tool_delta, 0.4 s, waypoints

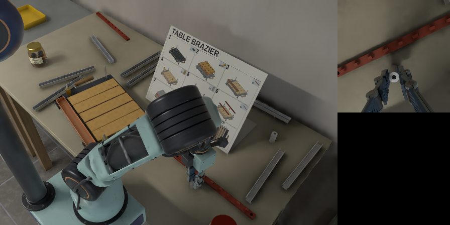R 91 917 567, 0 100 0, 58 0 -81, 20. Base. Camera 963, 0 72 69, 100 -1 0

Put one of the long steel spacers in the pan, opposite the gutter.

R502491479500500500489 B500500500
